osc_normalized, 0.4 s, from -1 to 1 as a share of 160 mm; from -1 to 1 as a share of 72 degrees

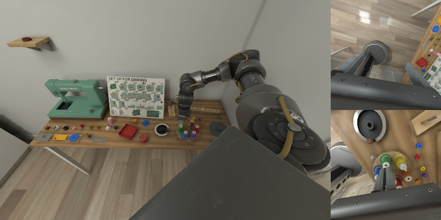R 419 -432 119, 0 0 -100, 57 -82 0, 4. L 380 280 481, 0 0 -100, 78 -62 0, 110. Base. Camera 112 -50 746, 53 -43 -73, -63 -78 0

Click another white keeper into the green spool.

[0.001, -0.001, -0.090, 0.000, 0.000, 0.000, 1.00, 0.000, 0.000, 0.000, 0.000, 0.000, 0.000, -1.00, 0.000, 0.000, 0.000]
